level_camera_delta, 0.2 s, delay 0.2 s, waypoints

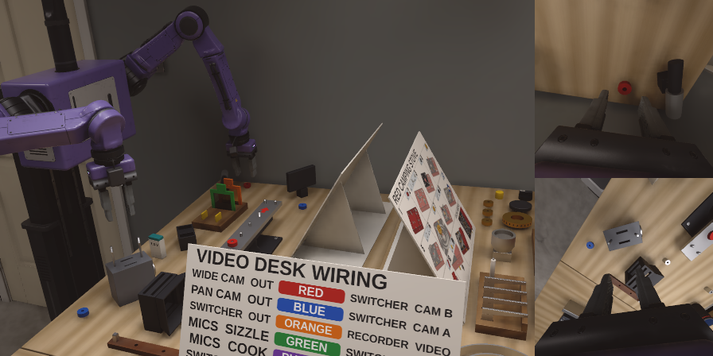R -371 504 1113, 0 100 0, 87 0 49, 39. L -129 694 1796, 6 99 15, -92 0 38, 50. Base. Camera 755, -3 37 93, 100 8 0

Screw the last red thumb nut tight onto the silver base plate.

R500500500500498500500 L500534500500501500500 B500500500
